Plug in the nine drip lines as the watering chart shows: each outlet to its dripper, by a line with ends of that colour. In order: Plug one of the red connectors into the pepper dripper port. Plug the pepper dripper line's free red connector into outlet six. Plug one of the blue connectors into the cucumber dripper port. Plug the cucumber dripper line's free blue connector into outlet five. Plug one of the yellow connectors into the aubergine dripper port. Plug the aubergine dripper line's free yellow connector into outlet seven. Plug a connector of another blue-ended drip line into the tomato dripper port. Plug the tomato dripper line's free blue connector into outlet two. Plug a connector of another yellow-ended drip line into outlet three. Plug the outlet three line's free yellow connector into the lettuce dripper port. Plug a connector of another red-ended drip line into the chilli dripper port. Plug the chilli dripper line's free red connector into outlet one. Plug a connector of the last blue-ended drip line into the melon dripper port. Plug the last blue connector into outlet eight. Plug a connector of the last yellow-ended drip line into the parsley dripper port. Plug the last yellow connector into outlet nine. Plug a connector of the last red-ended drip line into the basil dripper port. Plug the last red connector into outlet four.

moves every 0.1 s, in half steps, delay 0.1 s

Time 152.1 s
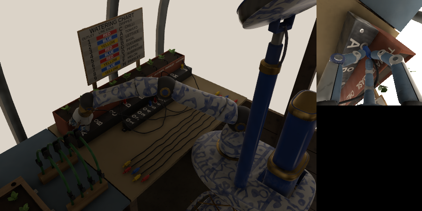C538 R401734511461585537438447558011t500482646i510505645m490505645e505665488

Ri490496494m510496494
R500498500498500499500i489497494m511497494
Rm510498495
Ri490499495m510499495
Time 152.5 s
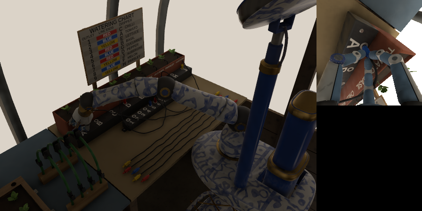C538 R401734511462585536438447558009t500482646i509503644m491503644e505665488

hold
hold
R498514499
R496528500
R497536501500500500500
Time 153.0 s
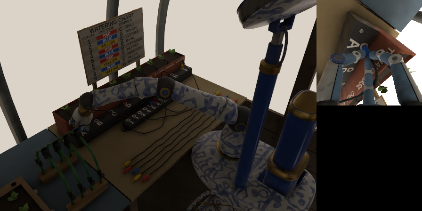C538 R401734511461585536438447558009t500482646i509503644m491503643e505665488

R500540500
R500538500m507497497
R500540500i494497497
R499540502
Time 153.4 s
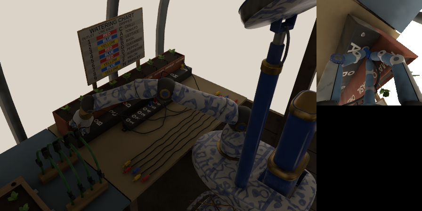C538 R401737511460584537439446558011t500482646i509507643m491507643e505666488

R498538503i494495498
R495538504
R494538506
R494538506
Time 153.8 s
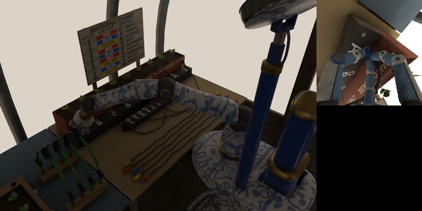C538 R401737511460584537439445557012t500482646i509508643m491508642e505666488

R494536506
R495524504
R498510503
R498498503
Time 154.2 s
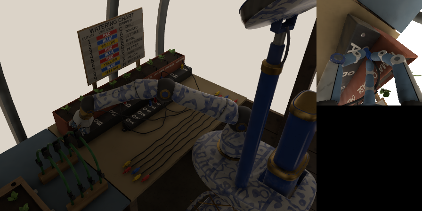C538 R401737511460584537439446558011t500482646i509507643m491507642e505667488

R498488503
R499488502m507499497
Ri494500498
Rm507501497
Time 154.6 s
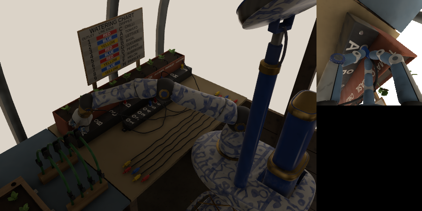C538 R401736511462585536438447558009t500482646i510503644m491503643e505667488

Ri495500498m506501498
Ri495499498m506500498
hold
R500496500
R501494498
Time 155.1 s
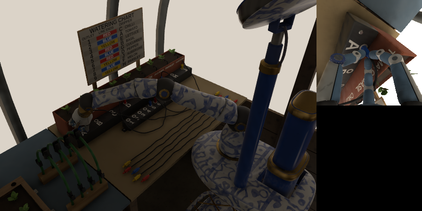C538 R401735512462585536438447558009t500482646i510503644m491502644e505666488

hold
hold
Ri496499498m505500498
Rm505499498
R500500500t500496501i511510503m488510503
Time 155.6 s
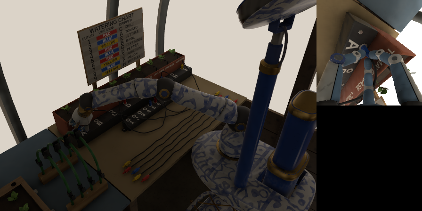C538 R401735511461585536438447558009t500482646i510502644m491502644e505666488

R500502500t500490501i518515503m481515503
R503502499t500488500i521517502m477518502
R503504499t500492500i511507501m480514500
R506500497i503501500m486510499
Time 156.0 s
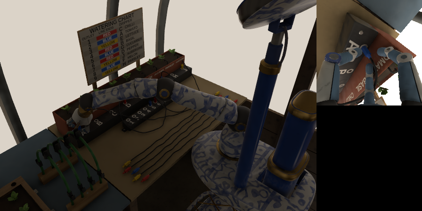C538 R401735511461585536438447558043t500472647i526515646m473516647e505666488

R511496493t500499500m492506500
R520488486m496504500
R528480475499498497500i499499500m501500501
R545476466500494491500m503498501
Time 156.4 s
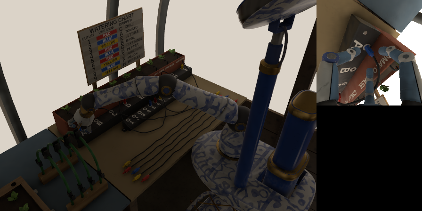C538 R404733509461585536438447558053t500470647i527516647m464522646e507662488

R563472462500490484500m507495501
R581472459498486476500m508494500
R594474459497482469500m507495500e542444510
R602476461498478462500e542450515
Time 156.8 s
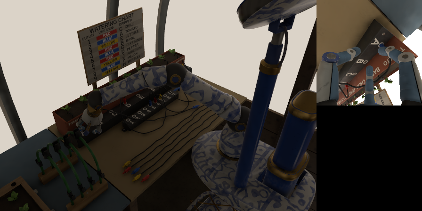C538 R419728500470590533426456552047t500470647i526515647m471518647e514648486

R606478468498476460500m502498500
R605484481499476458500
R603492501500478459500
R598498526500478459500
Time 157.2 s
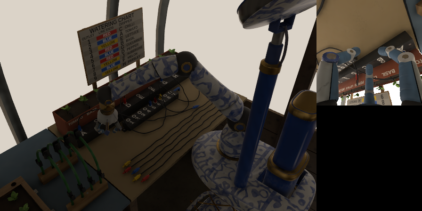C538 R443724494491595529409480536044t500470647i526515647m474515647e524638488

R595506547500480459500
R592512564499480461500
R592514573500482463500
R593516576500482463500
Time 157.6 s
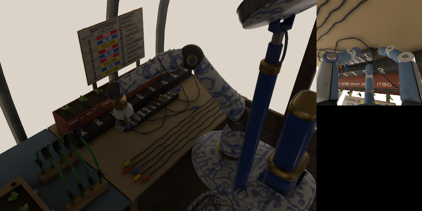C538 R464725505512595530402506521044t500470647i526515647m474515647e530633493

R590516576499482465500
R592516577495482468500
R593516576494482469500
R593516576493484471500
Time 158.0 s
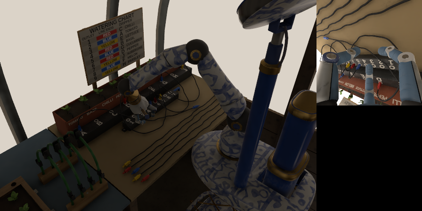C538 R485729522531590532405530506044t500470647i526515647m474515647e535631499

R592516577490484473500e527498538
R592516577487482474500e528500539
R592514577487480474500e529500535
R591514575484480475500
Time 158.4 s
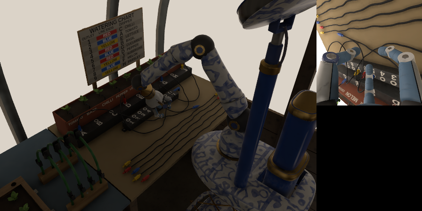C538 R506732539544585530413548490044t500470647i526515647m474515647e541630507

R591516575482478476500
R589516574481478477500
R589518571481478477500
R583524568481478480500
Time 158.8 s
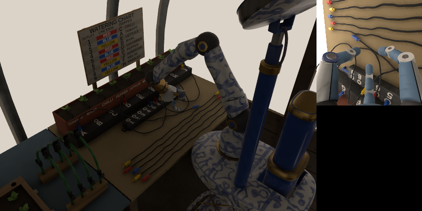C538 R527736556553580526426559469044t500470647i526515647m474515647e547630514

R576532561484480484500
R564536550485484489500
R549536539486488492500
R534530529491490495500
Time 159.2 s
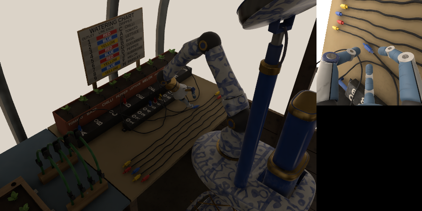C538 R542743568559578523438561451044t500470647i526515647m474515647e551634523

R521522519495494497500
R511512509497496498500
R505504503
hold
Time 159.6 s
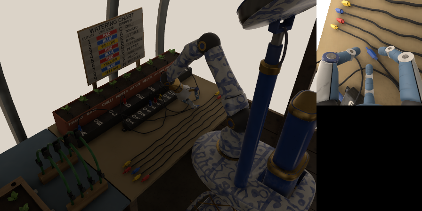C538 R547747572559577522442560445044t500470647i526515647m474515647e552637527

hold
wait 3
R499502502
hold
hold
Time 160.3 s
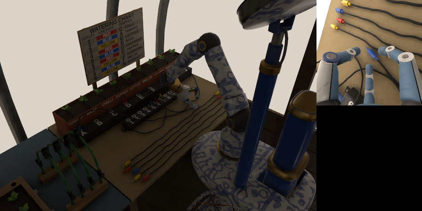C538 R547748572559577522442560446044t500470647i526515647m474515647e552637527

hold
R504508505500504500500t500505500i495497500m505497500
R508516509500508500500
R508524509500510500500t500505500m505497500
R507528508500508500500t500505500i495497500m505497500
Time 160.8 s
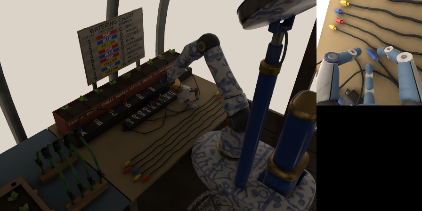C538 R548750573560577520440560447037t500474647i523513647m477513647e551638529

R504524505500504500500t500505500i495497500m505497500
R501516503t500505500i495497500m505497500
R500508500t500505500i495497500m505497500
R503504499t500505500i495497500m505499500
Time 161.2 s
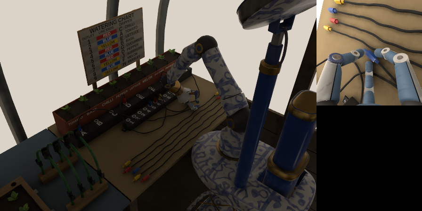C538 R548754574561577518438560450025t500479647i518510647m483509646e550642532

Rt500505500i495497500m505499500
Rt500505500i495497500m505499500
Rt500505500i497498500m503500500
Rt500505500i499500499m501502500
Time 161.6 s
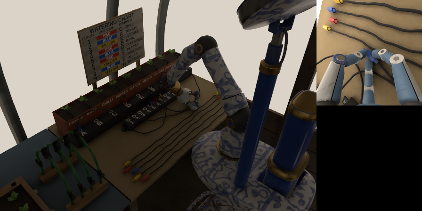C538 R548755574561577518438560450014t500486647i513507647m486506647e550642532

Rt500505500
Rt500505500
Rt500505500
Rt500503498i494497498m506498498
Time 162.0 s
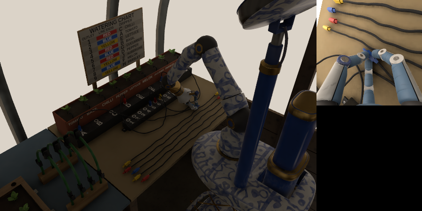C538 R549755574561577518438560450010t500492647i514507647m486506647e550642532

R500502500t500506497i491495496m510496496
Ri491495496
hold
hold
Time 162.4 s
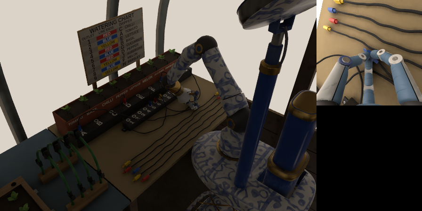C538 R549755574561577518438561450005t500493646i511505646m489504646e550642532

hold
R500494500
R497482498501500503500
R487464495502502508500t500504498i491497496m508497496
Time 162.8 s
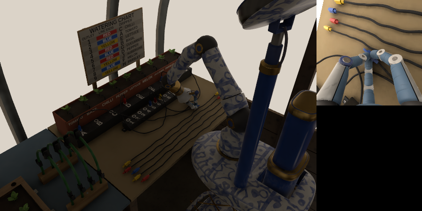C538 R548754574561577518438560450004t500495646i511505646m489504646e550642532

R476450489506504515500t500504497i490496495m510496495
R460436482511506525500t500505497i489496494m511496494e535446455
R441424474514506536500t500505497i488495494m512495494
R429422467516508546500t500507496i487495493m512495493
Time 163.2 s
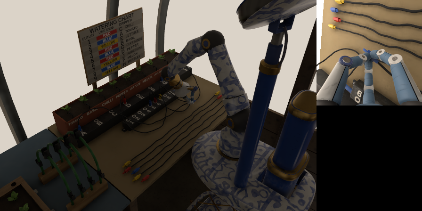C538 R541742571549585522428553456003t500496645i511505646m489504646e555633524

R418428463517508551500i486494493m513494493
R410440460514508552500t500508496i485494492m514494492
R403452456511508554500t500509495i484493491m515493491
R398466456507508557500i483493490m517492490
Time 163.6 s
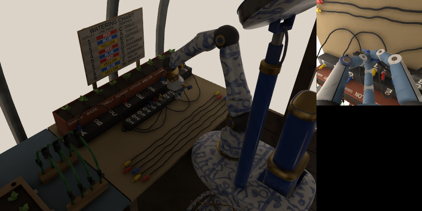C538 R521727562516594531410527466002t500496645i511504646m489504646e564621508

R395478454502510557500t500510494i482492489m517492489
R391484452495512557500i481492488m518491488
R391486452490514559500t500511493i480491487m519490487
R396490457486518561500t500512493m520490487
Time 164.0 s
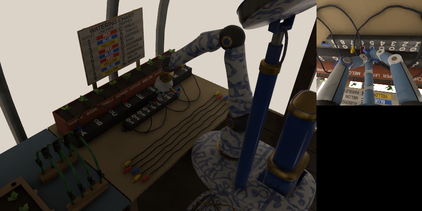C538 R497722552479592532404487475002t500497645i511504646m489505646e567617499

R402500463482520561500t500512492i478490486m521489486
R415518472479522557500
R432538482477524553500
R449558492478522547500
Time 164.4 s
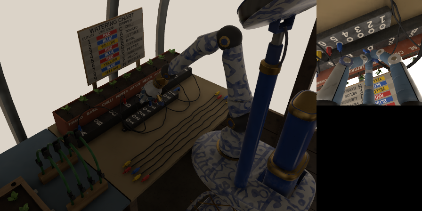C538 R476723545446580526416445495001t500498644i511503646m489505646e565618500

R465570501479520541500
R478566506481516533500
R487554506486512524500
R492538502489508515500e477530537
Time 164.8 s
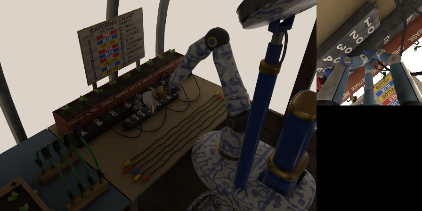C538 R468736545429566524435425515001t500498644i511503646m489505646e557626514

R495524502494504506500e485518519
R497510501496502502500e494508510
Re500502504
R500500500500500500500
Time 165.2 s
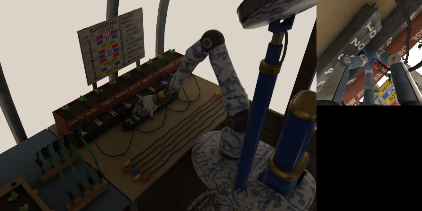C538 R467740545427564524440423521001t500498644i511503646m489505646e554630520

hold
hold
hold
R500500500496500500500
